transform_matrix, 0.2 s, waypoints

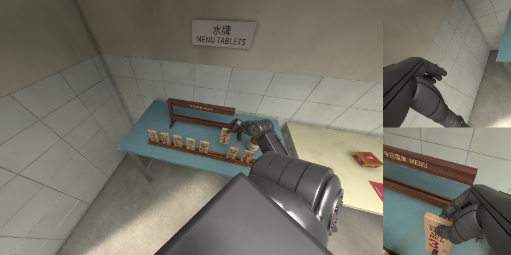R 354 -497 198, 43 33 -84, 61 -79 0, 6, tips 13 27 104, 18 46 106, 3 46 105, -10 45 102, -24 42 92. L 433 249 591, 0 0 -100, -100 0 0, 81, tips 13 10 103, 18 -89 104, 3 -90 105, -11 -90 102, -24 -88 86. Base. Head -39 47. Camera 113 -50 718, 53 -43 -73, -62 -78 0
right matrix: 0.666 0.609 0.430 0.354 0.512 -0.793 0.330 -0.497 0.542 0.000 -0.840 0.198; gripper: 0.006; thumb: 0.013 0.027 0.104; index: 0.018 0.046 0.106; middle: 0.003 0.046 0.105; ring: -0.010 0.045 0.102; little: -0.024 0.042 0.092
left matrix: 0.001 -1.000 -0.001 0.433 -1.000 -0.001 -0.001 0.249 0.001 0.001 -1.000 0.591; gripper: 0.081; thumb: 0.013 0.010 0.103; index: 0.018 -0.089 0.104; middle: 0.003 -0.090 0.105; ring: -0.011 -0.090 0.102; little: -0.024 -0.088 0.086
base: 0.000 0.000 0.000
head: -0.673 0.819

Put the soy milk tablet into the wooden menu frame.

right matrix: 0.673 0.596 0.438 0.353 0.501 -0.803 0.323 -0.608 0.544 0.002 -0.839 0.213; gripper: 0.000; thumb: 0.014 0.041 0.100; index: 0.017 0.038 0.103; middle: 0.003 0.042 0.103; ring: -0.010 0.043 0.101
left matrix: 0.001 -1.000 0.000 0.434 -1.000 -0.001 0.000 0.250 0.000 0.000 -1.000 0.591
base: 0.000 0.000 0.001
